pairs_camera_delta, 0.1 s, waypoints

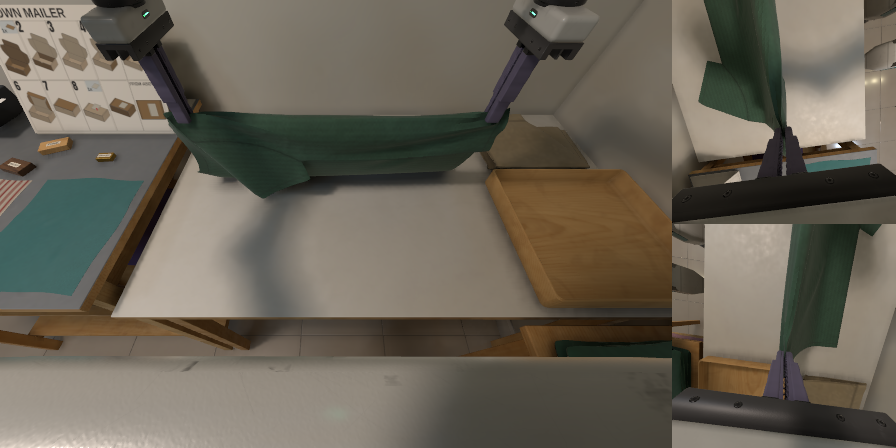R 302 -212 471, 0 56 83, 0 -83 56, 3. L -294 -212 472, -1 56 83, 0 83 -56, 7. Base. Head 0 56. Camera 1307, 0 -56 -83

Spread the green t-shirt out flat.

R: position x=+1 y=+6 z=+1 rotation rx=-0.3 ry=-0.1 rz=-0.2 grip=-3 | L: position x=+0 y=+6 z=+1 rotation rx=+0.2 ry=+0.0 rz=-0.2 grip=+1 | base forward=-1 left=+0 turn_left=+0.0 | head pan=+0.1 tilt=-0.1
